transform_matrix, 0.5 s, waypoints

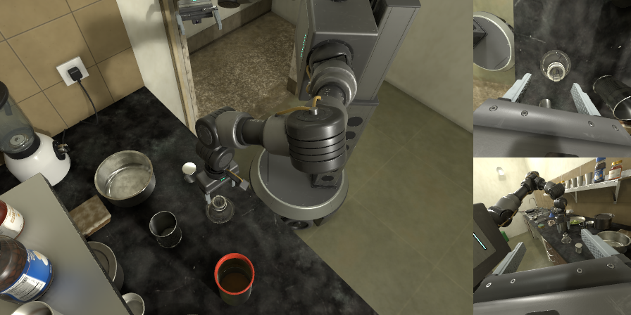R 463 33 342, -32 94 -7, 95 32 3, 110. L 370 507 127, 0 0 -100, 74 67 0, 79. Camera 288 935 967, 4 -55 -84, -100 -6 -1
right matrix: -0.046 0.946 -0.320 0.463 0.058 0.322 0.945 0.033 0.997 0.025 -0.070 0.342; gripper: 0.110
left matrix: -0.673 0.739 -0.002 0.370 0.739 0.673 -0.001 0.507 0.000 -0.003 -1.000 0.127; gripper: 0.079

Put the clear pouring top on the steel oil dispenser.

left matrix: -0.673 0.740 0.004 0.374 0.740 0.673 -0.002 0.516 -0.005 0.002 -1.000 0.076; gripper: 0.063
